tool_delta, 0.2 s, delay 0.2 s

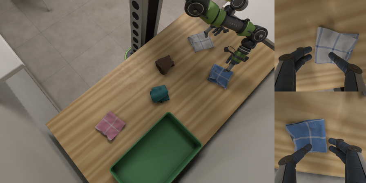R 554 904 480, 0 100 -1, 52 1 86, 44, tips 0 -31 145, 12 30 146, -12 30 146. L 487 905 716, 3 100 1, -93 3 -37, 44, tips 0 31 145, 12 -30 147, -12 -30 147. Base. Camera 1750, 1 94 33, 100 -1 0

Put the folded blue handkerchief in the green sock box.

R505498531502500494501t500500500i500500500m500500500 L497503530494500501501t500500500i500500500m500500500 B500500500
